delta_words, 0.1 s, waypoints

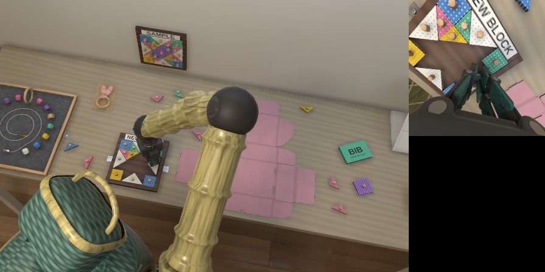R -149 1405 653, 0 100 0, 91 0 41, 10. Base. Camera 2251, 3 88 47, 100 -3 0

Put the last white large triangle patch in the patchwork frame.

R down 10 close 4 B500500500
